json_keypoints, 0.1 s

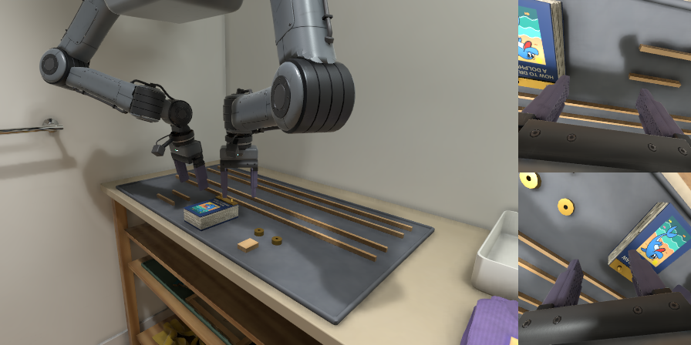R 137 -50 90, 0 0 -100, -76 66 0, 65. L 108 125 85, 20 -1 -98, 2 100 -1, 94. Base. Camera -378 -634 372, 68 68 -28, 71 -71 1
{"right": {"points": [136.2, -49.7, 210.4, 168.6, -77.7, 90.6, 104.5, -22.0, 90.3]}, "left": {"points": [83.8, 126.0, 203.0, 109.2, 181.7, 85.1, 107.1, 67.7, 85.9]}, "base": [0.0, 0.0, 0.000]}

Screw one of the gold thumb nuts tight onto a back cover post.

{"right": {"points": [133.2, -78.2, 207.4, 171.4, -89.9, 87.5, 95.9, -66.7, 87.3]}, "left": {"points": [47.4, 80.1, 197.3, 82.0, 136.4, 82.1, 80.0, 22.4, 82.1]}}
